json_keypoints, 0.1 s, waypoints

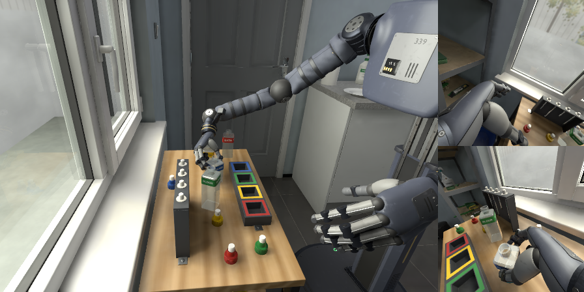R 568 -250 75, -31 65 -69, 90 43 0, 51, tips 15 12 125, 24 80 126, 6 75 126, -10 40 66, -22 39 60. L 489 272 286, 41 -71 -57, -86 -50 0, 96, tips 15 12 123, 21 -106 124, 4 -106 125, -13 -107 122, -28 -104 102. Camera 776 546 556, -25 -86 -44, -97 26 3
{"right": {"points": [605.2, -328.0, 157.9, 536.1, -265.1, 74.7, 600.1, -234.7, 74.7], "thumb": [15.2, 11.6, 124.8], "index": [23.6, 80.3, 125.8], "middle": [6.0, 74.5, 125.6], "ring": [-9.6, 40.1, 66.2], "little": [-21.5, 39.0, 59.9]}, "left": {"points": [439.1, 357.3, 354.7, 438.7, 243.1, 286.0, 538.8, 301.5, 286.1], "thumb": [15.0, 12.0, 123.1], "index": [21.1, -105.6, 124.2], "middle": [4.0, -106.2, 125.3], "ring": [-12.5, -106.9, 121.5], "little": [-28.1, -104.4, 102.2]}}

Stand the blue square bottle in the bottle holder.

{"right": {"points": [605.0, -329.3, 157.6, 537.2, -265.9, 74.4, 598.3, -236.7, 74.5], "thumb": [15.3, 10.6, 124.8], "index": [23.6, 72.9, 125.8], "middle": [6.9, 74.5, 125.6], "ring": [-9.7, 40.1, 65.5], "little": [-20.5, 38.7, 59.5]}, "left": {"points": [439.9, 357.1, 354.7, 439.1, 242.9, 286.0, 539.5, 301.1, 286.1]}}
